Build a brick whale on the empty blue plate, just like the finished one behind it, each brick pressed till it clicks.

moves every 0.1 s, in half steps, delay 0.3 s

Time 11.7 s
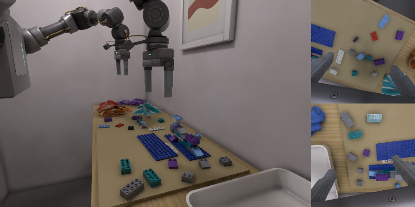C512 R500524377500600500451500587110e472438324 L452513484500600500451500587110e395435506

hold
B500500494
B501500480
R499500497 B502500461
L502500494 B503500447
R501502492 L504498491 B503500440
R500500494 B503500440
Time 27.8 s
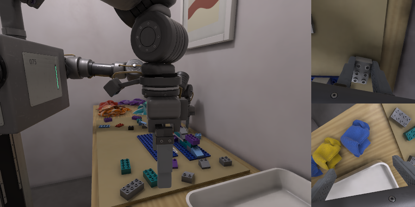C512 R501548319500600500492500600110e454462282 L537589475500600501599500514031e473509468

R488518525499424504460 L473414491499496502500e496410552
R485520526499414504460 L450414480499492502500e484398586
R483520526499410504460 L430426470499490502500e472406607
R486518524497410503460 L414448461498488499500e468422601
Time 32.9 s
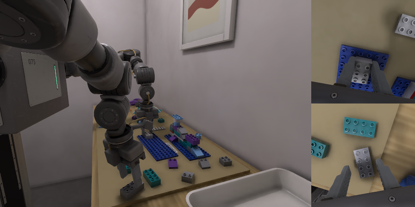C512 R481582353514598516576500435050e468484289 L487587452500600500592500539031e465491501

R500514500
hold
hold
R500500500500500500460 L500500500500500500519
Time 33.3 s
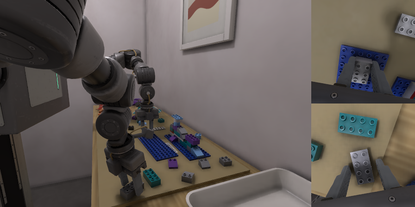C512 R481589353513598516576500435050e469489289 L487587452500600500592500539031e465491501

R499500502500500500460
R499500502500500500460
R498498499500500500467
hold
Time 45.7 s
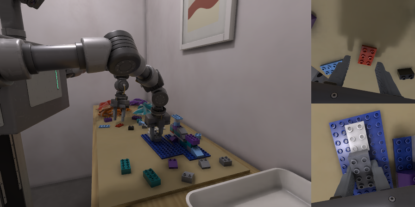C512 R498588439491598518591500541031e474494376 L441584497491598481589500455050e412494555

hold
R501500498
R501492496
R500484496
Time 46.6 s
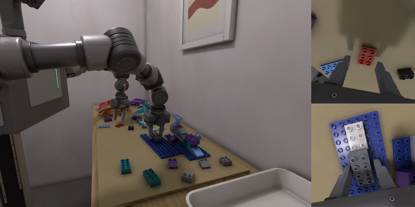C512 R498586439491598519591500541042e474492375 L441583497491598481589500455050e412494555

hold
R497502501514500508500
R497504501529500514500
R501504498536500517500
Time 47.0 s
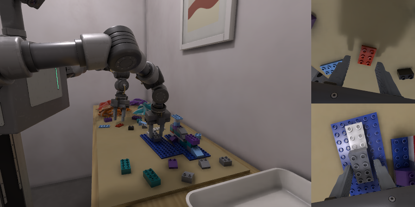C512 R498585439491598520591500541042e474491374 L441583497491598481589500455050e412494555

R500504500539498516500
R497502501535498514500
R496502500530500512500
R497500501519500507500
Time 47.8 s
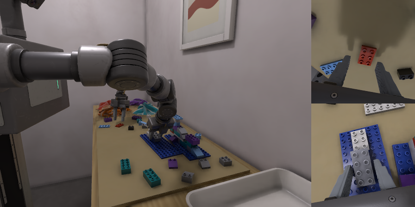C512 R497585439476581553591500542042e481503352 L441583497491598481589500455050e412494555

R500502500500500500460
R500500500500500500460
hold
R500500500500500500490
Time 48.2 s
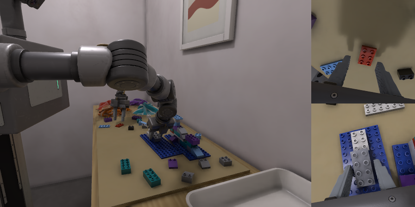C512 R497586439476581553591500542042e481503352 L441583497491598481589500455050e412494555

R500500500500500500490
R501500498500500500490
hold
hold
hold
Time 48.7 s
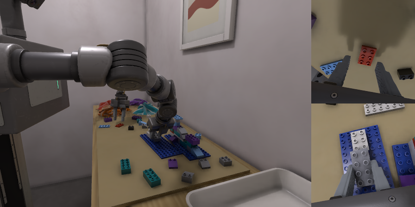C512 R497586439475581553591500542031e481503352 L441583497491598481589500455050e412494555

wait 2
R500494500498500499500 L507488492499492502500
R501490498494500498500 L520480482497484501500
R503492493487500495500 L544480460495472502500
R507498488480500492500 L567486441493462501500
R509504489476500490500 L580492429492456503500
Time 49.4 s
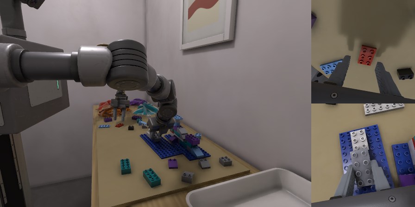C512 R497585439476582552591500542031e481503352 L441583497491598481590500457050e412494554

R509510489476500490500 L581494427490454503500e565492462
R504512491481500493500 L582494425489452500500e561494460
R502508494490500494500 L581492427490452498500
R501504496 L584492426490452498500
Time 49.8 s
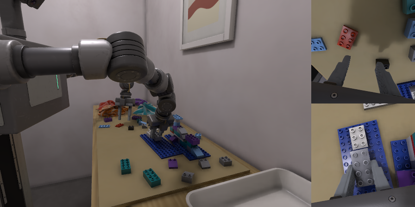C512 R499585437480588542591500542031e480498358 L454580486494597475598501480050e422492549

L583494428490454498500
L581496427492458499500
L579496428493464497500
L572498434495474496500
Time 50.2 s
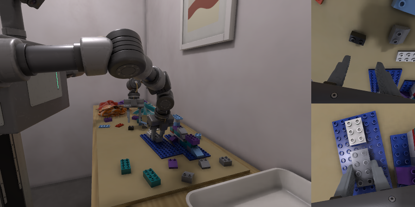C512 R499586436484593534591500542031e479496362 L471578471504595468599500514050e435491541

L559502444497482497500e546502450
L539508462e534504460
L518514477e517504479
L506512491e507510492
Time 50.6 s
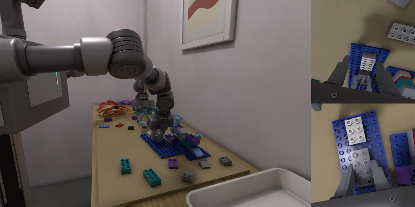C512 R499587436484593534591500542031e479496362 L487578457514593466592501538050e447493531

L501504498e503504499
hold
hold
hold
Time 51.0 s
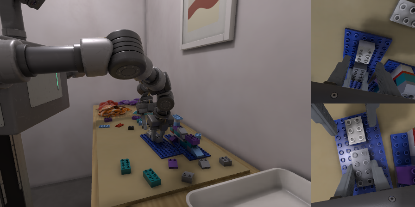C512 R499587436484593534591500542031e479496362 L493580451515593466591500542050e452494525

R500504500 L500512500
R500510500 L500522500
R499518502 L500528500
R499524502 L500526500
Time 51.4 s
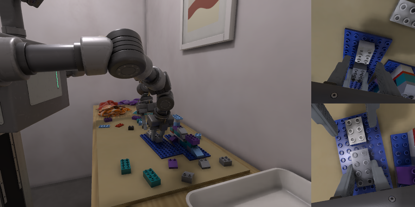C512 R499587436484593534591500542031e479496362 L492580451516593466591500542050e452494525

R499534502 L500522500
R499544504 L501518503
R499546502
hold
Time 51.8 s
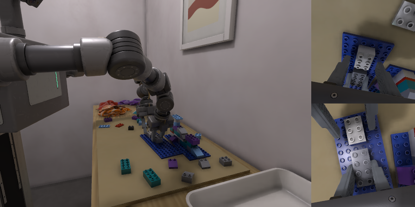C512 R499588436484593534591500542031e479497363 L492585451516593466591500542050e453498525

hold
hold
hold
hold
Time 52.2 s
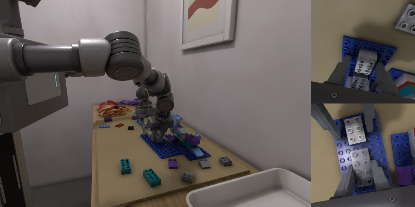C512 R499588436484592535591500542031e479497363 L491586451516593466591500542050e453499525

hold
L509506504
L513506505
hold
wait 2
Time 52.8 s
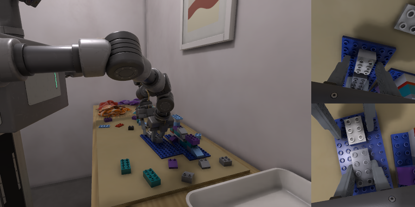C512 R499588436484592535591500542031e479497363 L492587452516593466591500542050e453499525

L506506500
L506508500499500502460
L506508500499500502460
L506506500499500502460
L506504502500500500460
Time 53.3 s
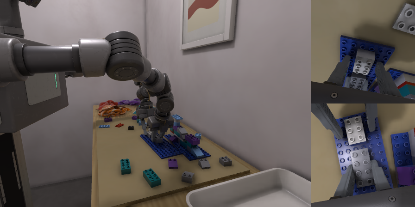C512 R499588436484592535591500542031e479497363 L492587452516593466591500542050e453499525

L506504502500500500468
hold
hold
L506500502
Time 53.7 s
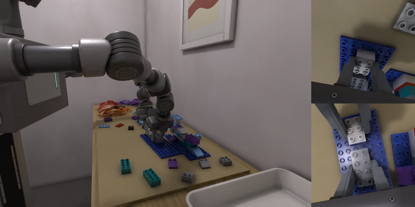C512 R499588436484592535591500542031e479497363 L492587451516593466591500542031e453500524

L506496502
L505494504
L505490504
L505486504
L505486504
L505492504
L506498502
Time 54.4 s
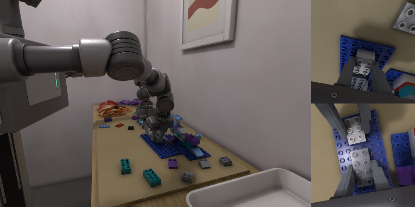C512 R499588436484592535591500542031e479497363 L492587451516593466591500542031e453499524

hold
hold
hold
hold
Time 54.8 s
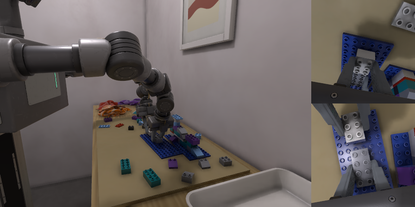C512 R499588436484592535591500542031e479497363 L492584452516593466591500542031e452498525

hold
L507508503
hold
hold
L506504500
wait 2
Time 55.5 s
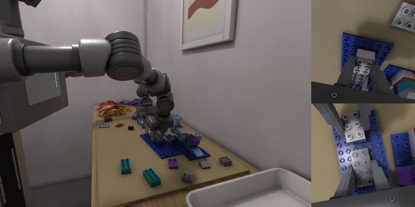C512 R499588436484592535591500542031e479497363 L492584452516593466591500542031e452498525

R499532502 L503506510499500502500
R499520502 L500506515
R500512500 L499508519
R500504500 L497506518
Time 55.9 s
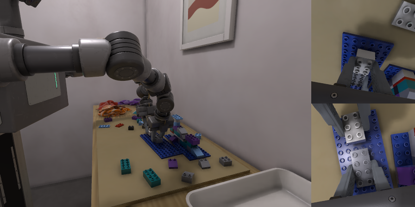C512 R499588436484592535591500542031e479497363 L492584452516593466591500542031e452498525

R500502500 L497506512
R500502500498500499510 L499506504
R500502500498500499509
L500502500
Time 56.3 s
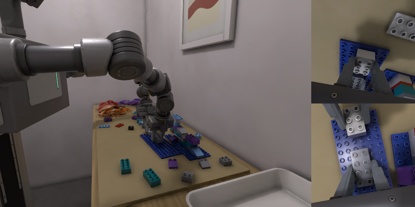C512 R499588436484592535591500542031e479497362 L492585455515593466591500542031e450498527

hold
R498500499
R498494499e503506493
R500488500e500500494 Le503492497
R500490500
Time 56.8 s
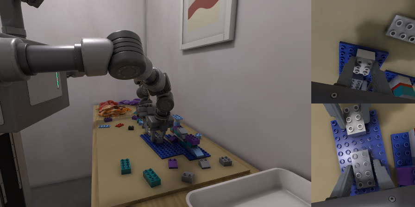C512 R499588436484593534591500542040e479496363 L492586455515593466591501542031e450499528

hold
hold
R500502500500500500460
hold
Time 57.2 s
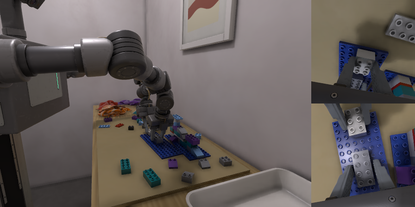C512 R499586436484593534591500542040e479496362 L492586455515593466591500542031e450497527

hold
hold
hold
hold
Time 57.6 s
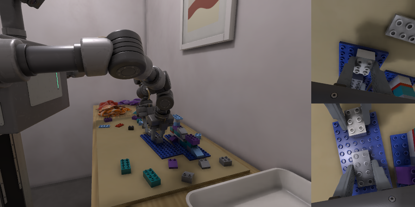C512 R499586436484593534591500542031e479496362 L492586455515593466591501542031e450497527

hold
hold
L496498499
L494496498
L494496498
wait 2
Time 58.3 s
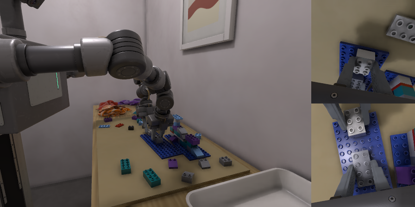C512 R499586436484593534591500542030e479496362 L491585455515593466591501542031e450497528

L501502498
L501504498
L501506498
L501506498
L501504498
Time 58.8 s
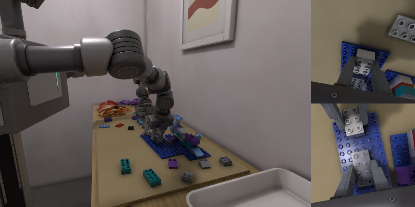C512 R499586436484593534591500542030e479496362 L491585455515593466591500542031e450497528

L503504499
L501508498
L501514498
L499520497
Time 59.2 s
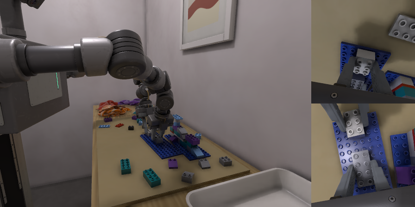C512 R499586436484593534591500542030e479496362 L491586455515593466591500542031e451498527

L499526497
L499522497
hold
hold
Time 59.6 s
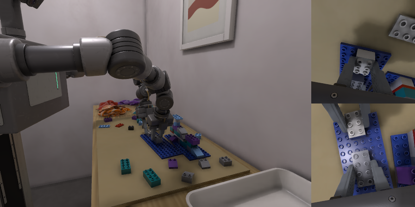C512 R499586436484593534591500542030e479496362 L491587455516593466591500542031e451499527

L498512499
L499504502
L500502500
L500500500501500503519
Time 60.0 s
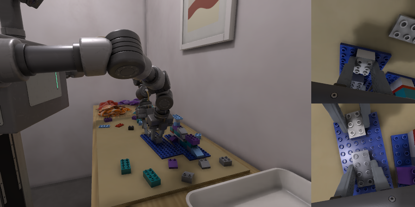C512 R499586436484593534591500542030e479496362 L491587455516592465591500542031e451499527

hold
hold
L498500499502500501500
hold
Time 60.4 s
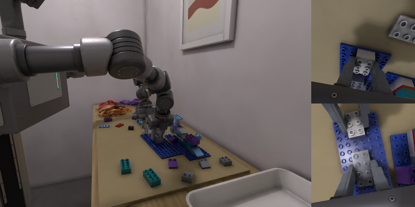C512 R499586436484593534591500542030e479496362 L491587455515593465591501542031e451499527

hold
hold
hold
hold
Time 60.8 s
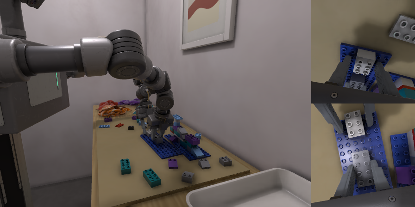C512 R499586436484593534591500542030e479496362 L491587455515593466591500542050e451499527

hold
R500498500 L497482501
R500494500 L493462508
R500490500 L469452528500504500500
R498490499 L443456550502512501500
R497492503 L423470568506530502500
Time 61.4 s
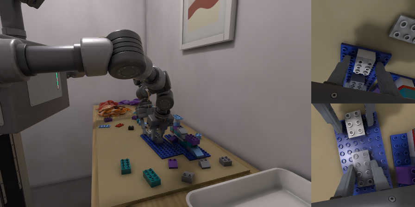C512 R499586436484593534591500542030e479496362 L491586455515593466591501542050e451498527

R496496509 L417486572509546504500e443474550
R494498515 L414498573512558503500e450478538
R493500519 L414502573513566501500
R492502520502500501500 L414502573513568501500
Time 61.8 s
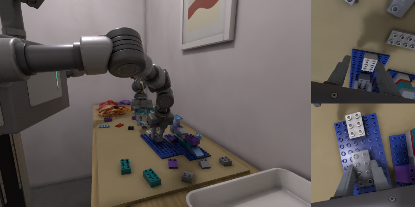C512 R499584436484593534591500542030e479495362 L481577464511593466595500533050e441493536

R492506520 L414504575513566499500
R494506515 L416506574512558498500
R496504509 L417508572509546499500
L424512564506530500500
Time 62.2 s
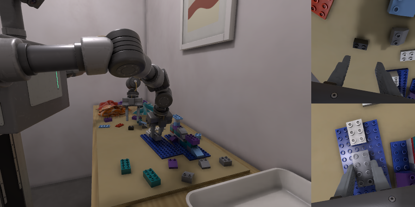C512 R498584440484593534591500542030e478495365 L463577478497596473599500490050e431489544

L437518554504516500500
L461524534
L482526517e484510508
L496518505
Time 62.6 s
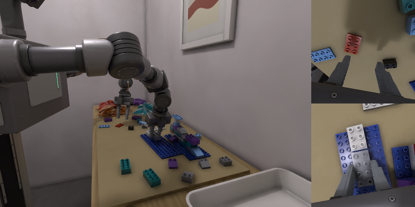C512 R497585442484593534591500542030e478496367 L446579493491598480591500458050e418491552

hold
hold
R498500499
hold
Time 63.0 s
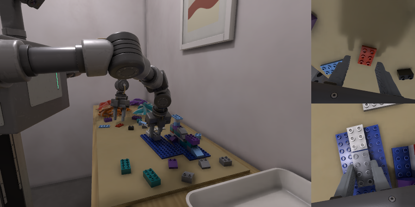C512 R497585442484593534591500542030e478496367 L441583497490598482590500456050e412494554

R499502502
R499502504
R497504503
R497506501
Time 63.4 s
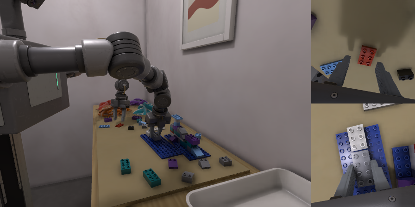C512 R497585442484593534591500542030e478496367 L441583497490598482590501456050e412494554

hold
R497502501
R497508501
R497518501
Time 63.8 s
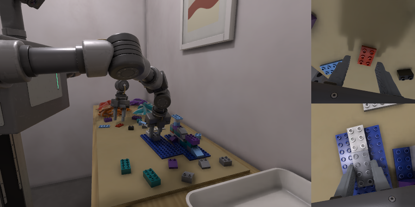C512 R496586443484593534591500542030e477497367 L441583497490598482590501456050e413493554

R499528502
R499538502
R499538502497502501500
hold
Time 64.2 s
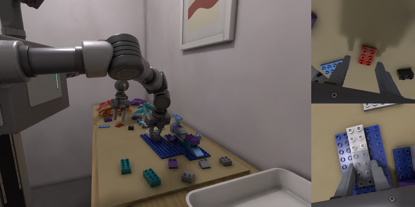C512 R496587443484592535591500542030e477497367 L441583497491598482590500456050e413493554

hold
hold
hold
R500520500 L508508497
